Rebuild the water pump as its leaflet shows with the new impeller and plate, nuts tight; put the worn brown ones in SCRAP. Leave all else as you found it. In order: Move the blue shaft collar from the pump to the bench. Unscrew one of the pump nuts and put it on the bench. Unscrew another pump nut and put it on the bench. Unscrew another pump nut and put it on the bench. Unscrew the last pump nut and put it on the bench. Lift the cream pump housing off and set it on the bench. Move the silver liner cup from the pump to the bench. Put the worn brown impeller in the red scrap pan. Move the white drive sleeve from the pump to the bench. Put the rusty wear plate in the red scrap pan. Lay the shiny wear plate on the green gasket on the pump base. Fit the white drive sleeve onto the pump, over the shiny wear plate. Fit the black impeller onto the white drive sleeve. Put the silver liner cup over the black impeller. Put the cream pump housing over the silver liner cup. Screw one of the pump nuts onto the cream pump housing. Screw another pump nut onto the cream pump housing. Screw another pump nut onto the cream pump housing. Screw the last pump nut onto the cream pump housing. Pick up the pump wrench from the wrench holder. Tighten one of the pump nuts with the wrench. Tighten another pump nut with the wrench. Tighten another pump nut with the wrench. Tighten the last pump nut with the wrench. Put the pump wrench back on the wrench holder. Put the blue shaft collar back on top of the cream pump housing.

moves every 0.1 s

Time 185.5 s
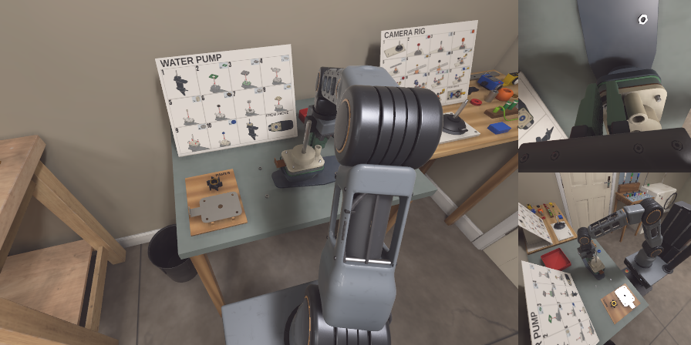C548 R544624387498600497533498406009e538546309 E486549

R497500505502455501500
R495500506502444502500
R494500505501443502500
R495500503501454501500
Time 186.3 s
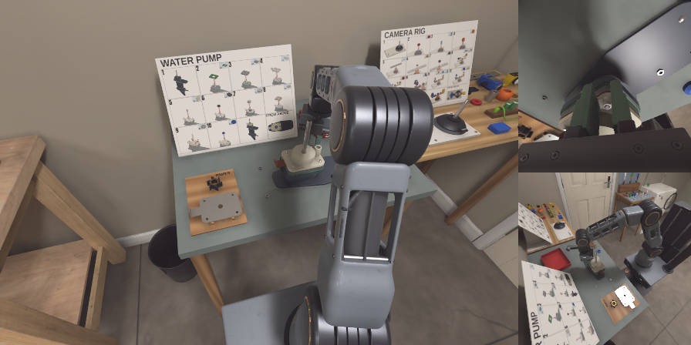C548 R541624389498600497597501476018e537548311 E486549

R501500499500504500500
R503500498499524500500
R505500497499546499500
R506500496499557498500
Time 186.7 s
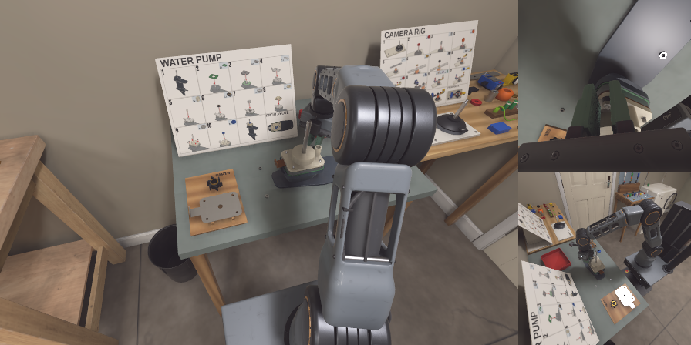C548 R542624388498600497578500437015e537547311 E486549

R505500495499556498500
R503500496499546499500
R502500497499532500485
R501500498499517500500
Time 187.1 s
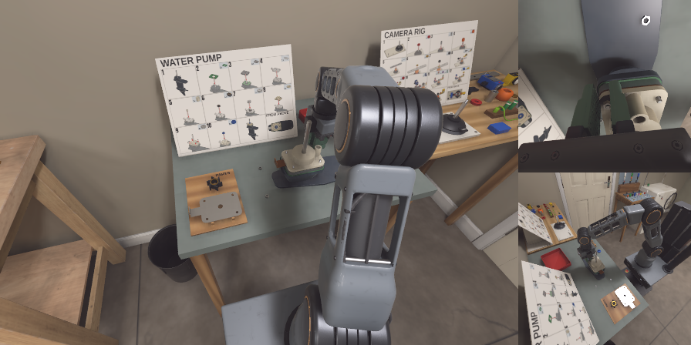C548 R544624387497600497529498404015e538546309 E486549

hold
hold
hold
hold
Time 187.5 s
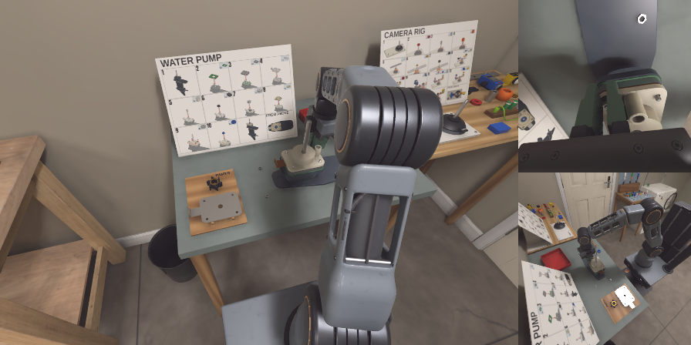C548 R544624387497600497528498404009e538546309 E486549

R499500501501496500500
R498500503501477500500
R497500505501455501500
R495500506501443502500
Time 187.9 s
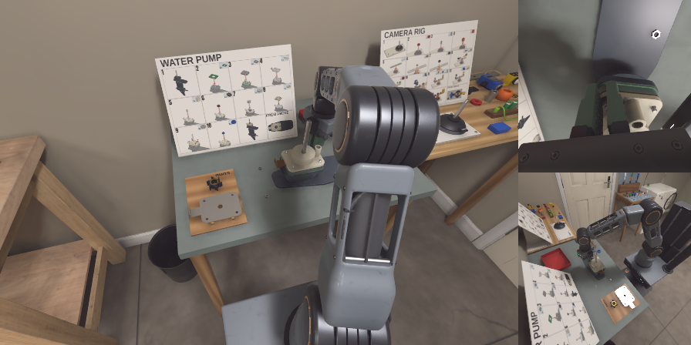C548 R543624388498600497565499424009e537547310 E486549

R494500505502443502500
R495500503502455502500
R496500501501468501500
R498500500500483501500
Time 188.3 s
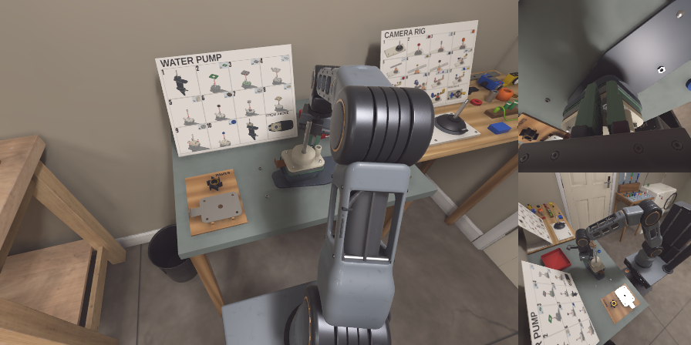C548 R541624389498600497596501474009e537547311 E486549

hold
R500500500500499500500
hold
R500500500500500500510
R500500500500500500506
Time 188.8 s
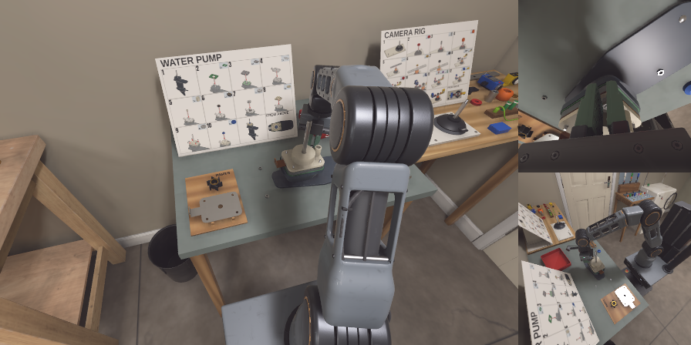C548 R541624389498600497597501476009e537548311 E486549

hold
hold
R501500499500504500500
R503500498500524499500
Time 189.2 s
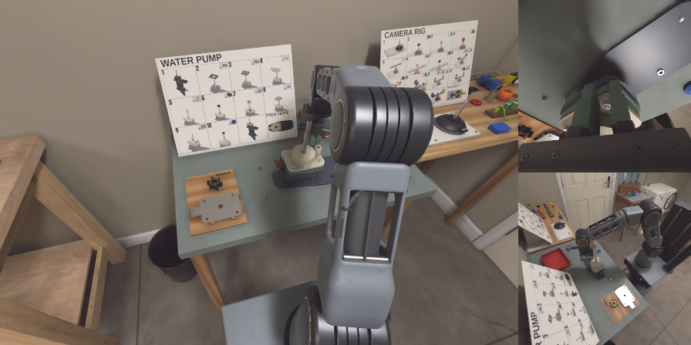C548 R541624389498600497597501474015e537548311 E486549

R505500497499546499500
R505500496499557499500
R505500495499557499500
R504499496499546499500
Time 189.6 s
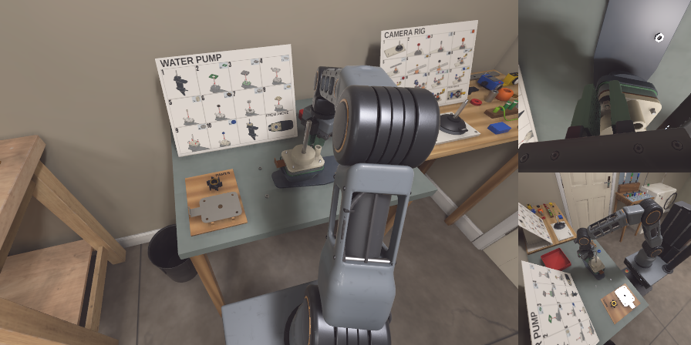C548 R543624388498600498555500416015e537547310 E486549

R502500497499532499485
R501500498499517499500
R500500499
hold
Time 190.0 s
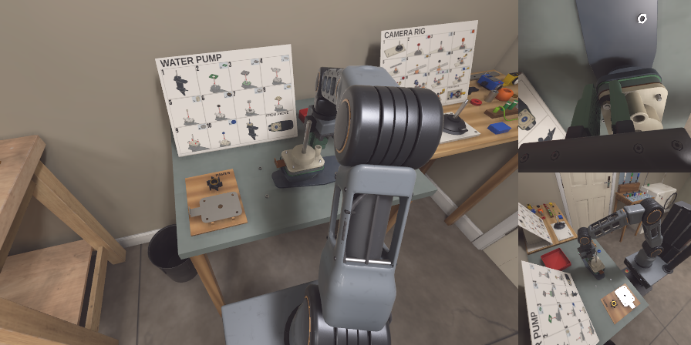C548 R544624387498600497527498404012e538546309 E486549

hold
hold
R499500501500496500500
R498500503501476501500
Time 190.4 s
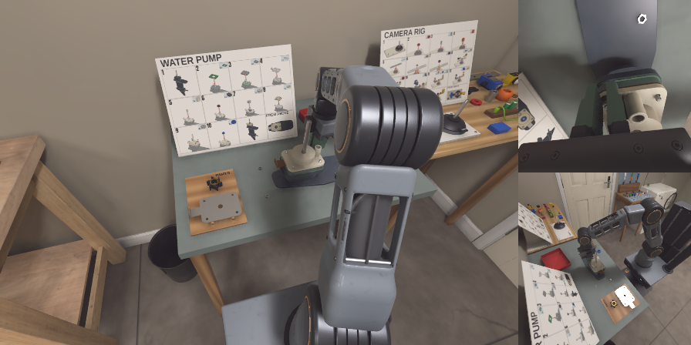C548 R544624387498600497529498404009e537546309 E486549

R497500505501455502500
R495500506501444502500
R494500505501443502500
R495500503502454501500
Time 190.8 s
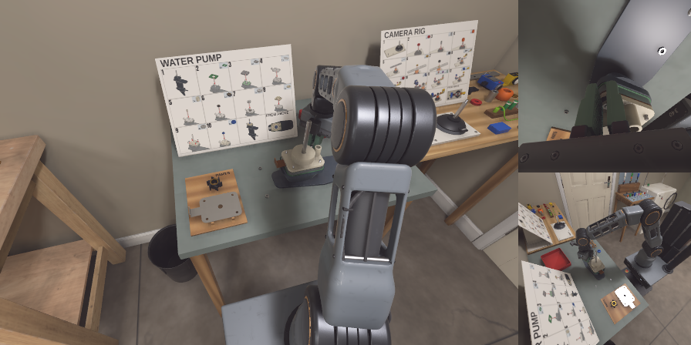C548 R542624389498600497585500448009e537547311 E486549

R496500502502468501510
R498500501501483501506
hold
hold
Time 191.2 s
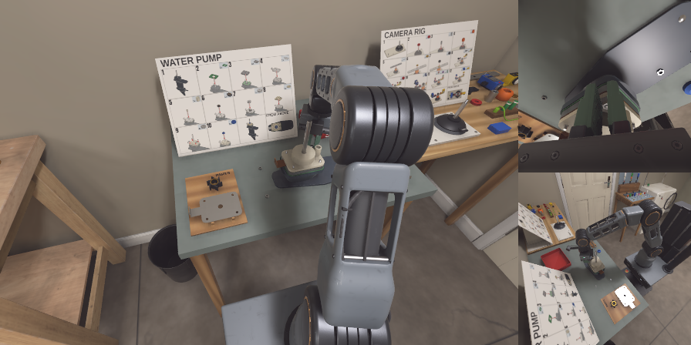C548 R541624389498600497597501476015e537547311 E486549

R501500500500504500500
R503500498499524500500
R505500497499546499500
R506500496499557498500
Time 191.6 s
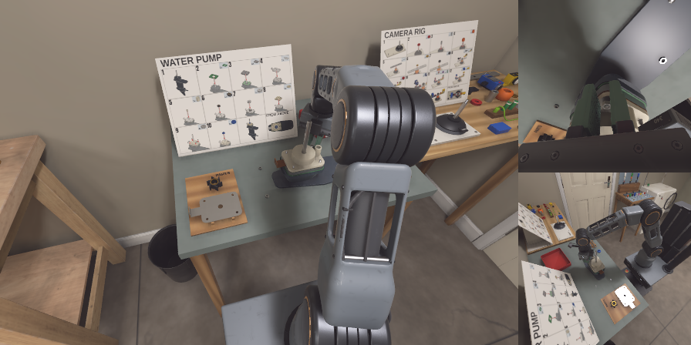C548 R542624389498600497584500445015e537547311 E486549

R505500495499556498500
R503500495499546499500
R502500496499532499485
R501500498499517500500
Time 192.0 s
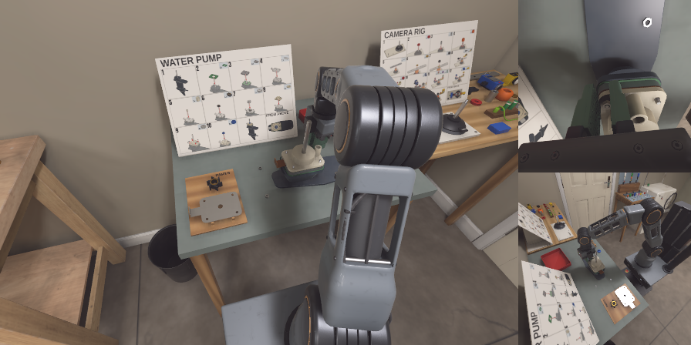C548 R544624387498600497532498405015e537546309 E486549

R500500500500506500500
hold
R500500500
hold
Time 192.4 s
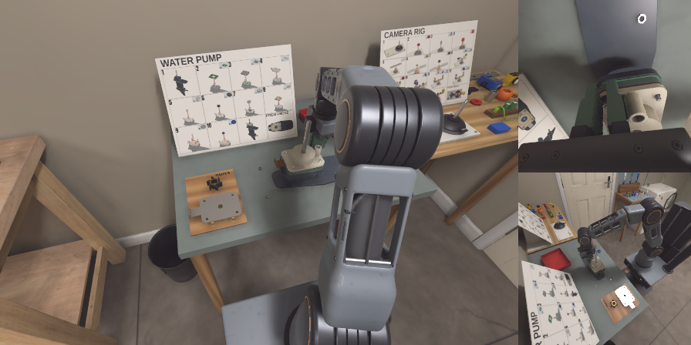C548 R544624387498600497527498404009e537546309 E486549

R499500501500496500500
R498500503500476501500
R497500505501455501500
R495500506502444502500
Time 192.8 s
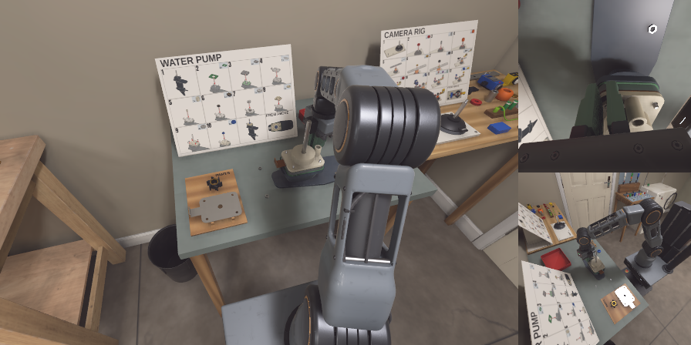C548 R543624388498600497557498418009e537547310 E486549

R494500505502444502500
R495500503501454502500
R496500502501468501510
R498500501501483501506
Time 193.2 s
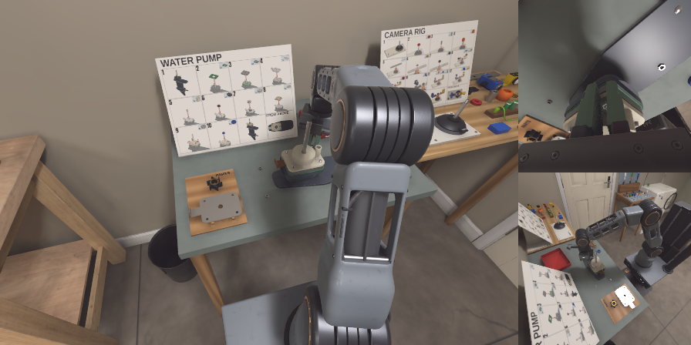C548 R541624389498600497595501470009e537548311 E486549

hold
hold
R501500499500504500500
R503500498499524499500
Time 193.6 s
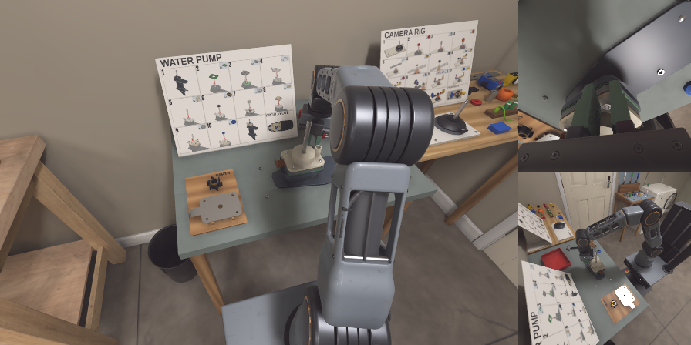C548 R541624389498600497596501474015e537547311 E486549

R505500497499545499500
R505500496499557499500
R505500495499557499500
R504500496499546499500
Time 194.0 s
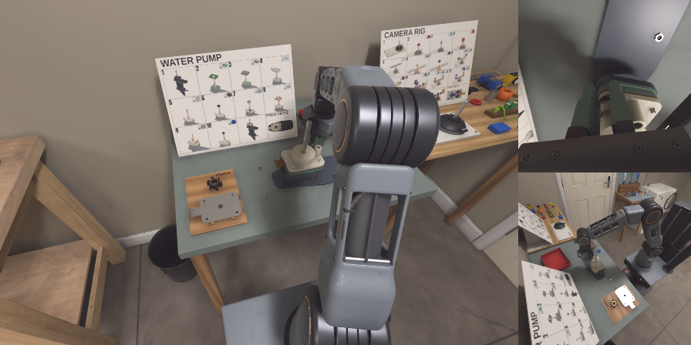C548 R543624388498600498555499416015e537547310 E486549

R502500497499532499485
R500500498499517499500
R500500499
hold
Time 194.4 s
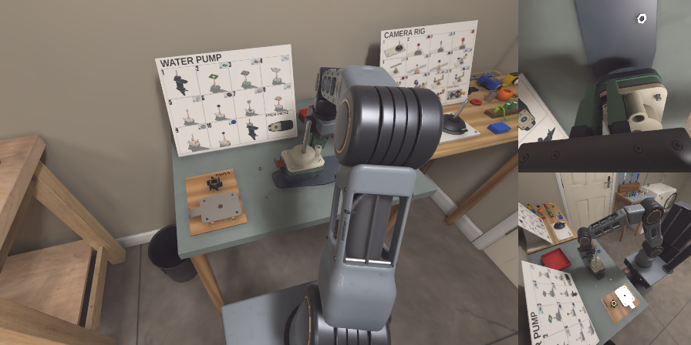C548 R544624387498600497527498404009e537546309 E486549

R500500501500496500500
R499500503501476501500
R497500506501454501500
R495500506501443501500
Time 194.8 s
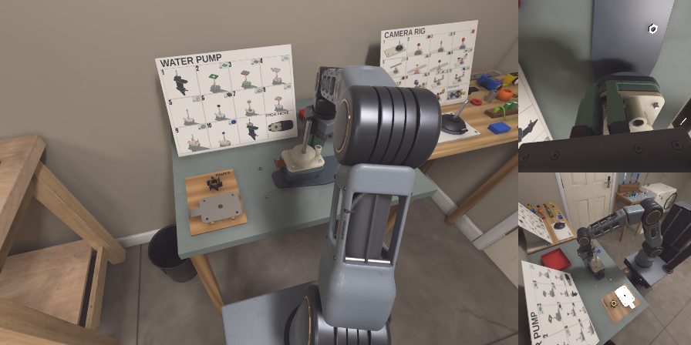C548 R543624388498600497557499418009e537547310 E486549

R495500505501444502500
R495500503501455502500
R496500502501468501510
R498500501501483501506
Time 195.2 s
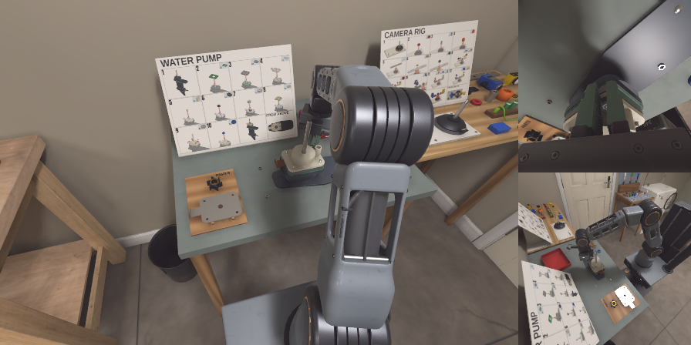C548 R541624389498600497596501470009e537548311 E486549

hold
hold
R500499500500504500500
R503499498500523499500
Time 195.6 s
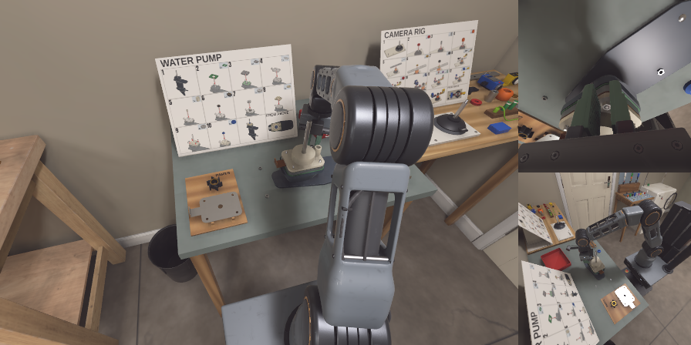C548 R541624389498600497596501474015e537548311 E486549

R505500497499545499500
R506500496499557499500
R505500495499557499500
R503500495499546499500
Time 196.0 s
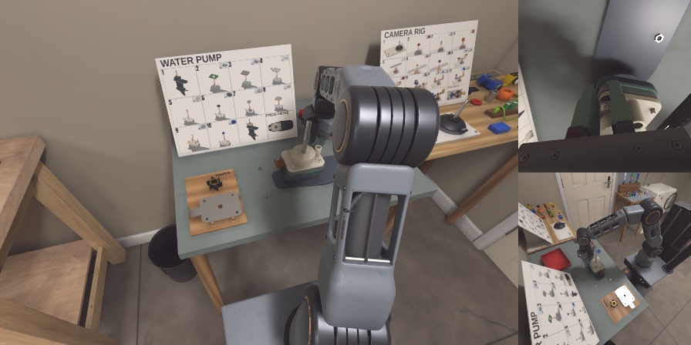C548 R543624388498600498555499416015e537547310 E486549

R502500497499532499485
R501500499499517499500
hold
R500500499500501500500
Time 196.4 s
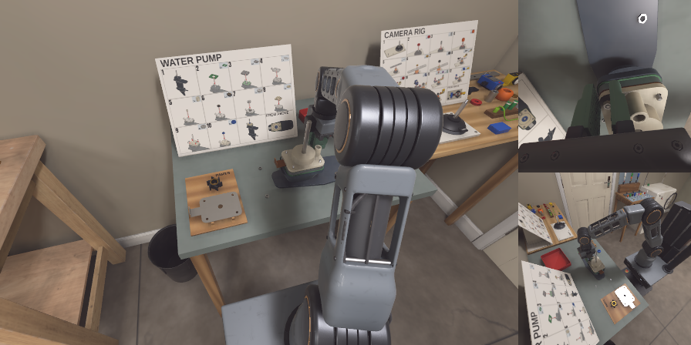C548 R544624387498600497527498404014e537546309 E486549

hold
hold
R499500501500496500500
R498500503500476501500
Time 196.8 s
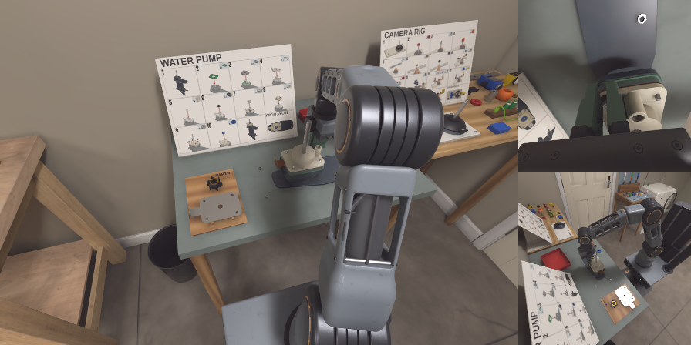C548 R544624387498600497529498404009e537546309 E486549

R497500505501454501500
R495500506502443502500
R494500505502444502500
R495500503501455502500
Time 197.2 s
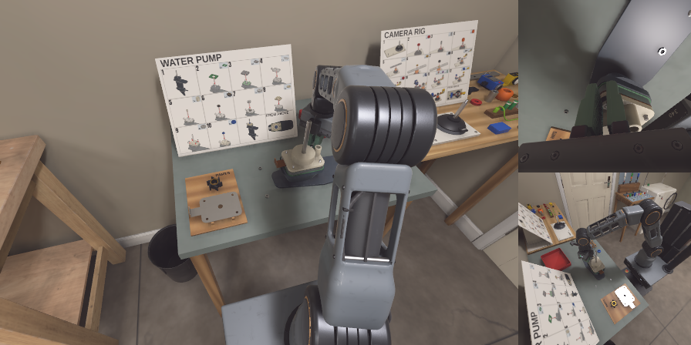C548 R542624389498600497585500448009e537547311 E486549

R496500502501468501500
R498500501501483501500
hold
hold
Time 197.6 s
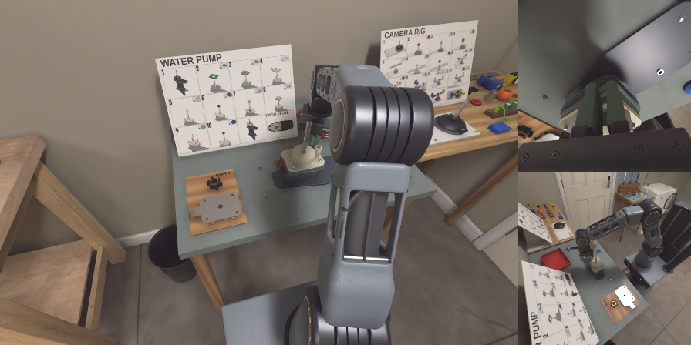C548 R541624389498600497597501475009e537547311 E486549

R500500500500500500500
R500500500500500500510
R500500500500500500506
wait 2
R501500500500504500500
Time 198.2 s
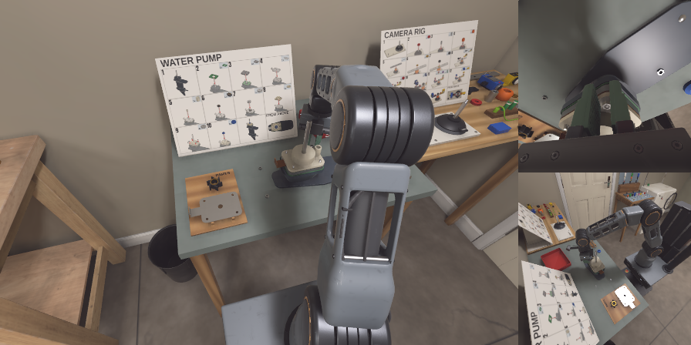C548 R541624389498600497597501475015e537547311 E486549

R503500499499524499500
R505500497499545499500
R506500495499556499500
R505500495499556499500
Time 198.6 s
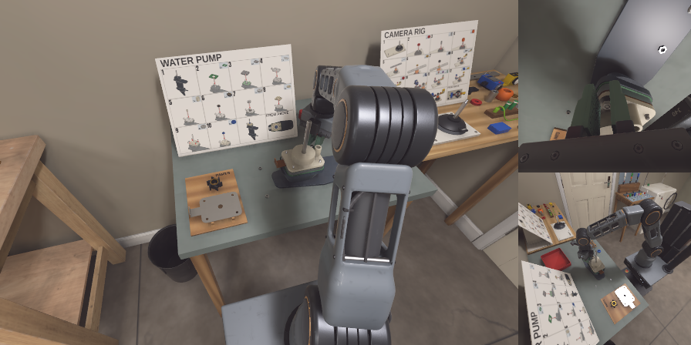C548 R543624388498600498571500429015e537547310 E486549

R503500496499546499500
R502500496499533499485
R501500498499517499500
hold
